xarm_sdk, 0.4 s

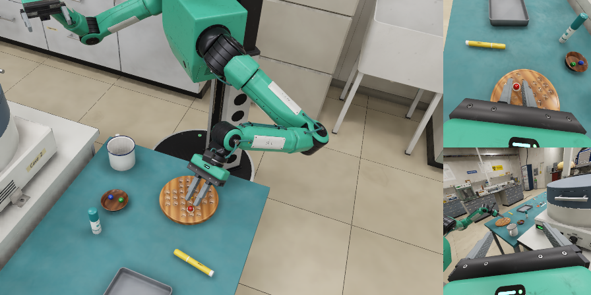R 577 -19 312, -5 99 -15, 100 5 -3, 110. L 341 628 61, 61 32 -73, 46 -89 -1, 20. Camera 659 1272 1001, -37 -60 -71, -89 44 9
right.set_servo_cartesian([576.7, -19.1, 312.4, -169.9, -81.1, 82.7])
right.set_gripper_position(850)
left.set_servo_cartesian([341.4, 628.3, 60.9, -179.2, -43.2, 26.7])
left.set_gripper_position(158)

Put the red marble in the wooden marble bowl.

right.set_servo_cartesian([576.6, -19.0, 312.5, -170.0, -81.1, 82.8])
left.set_servo_cartesian([346.4, 628.7, 45.3, -179.2, -43.3, 26.7])
